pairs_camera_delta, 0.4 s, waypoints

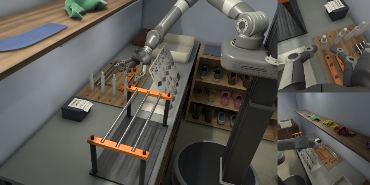R -44 -86 1382, -51 86 -5, -73 -40 55, 40, tips 0 -33 176, 30 124 157, 0 30 178, -30 125 157. Base. Camera 820, 5 -84 -54

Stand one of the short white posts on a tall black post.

position x=-24 y=+41 z=-1 rotation rx=+0.0 ry=+0.4 rz=+0.3 grip=+1 thumb thumb_x=+0 thumb_y=+1 thumb_z=+0 index index_x=+0 index_y=+0 index_z=+0 middle middle_x=+0 middle_y=+0 middle_z=+0 ring ring_x=+0 ring_y=+0 ring_z=+0 | base forward=+0 left=+0 turn_left=+0.0
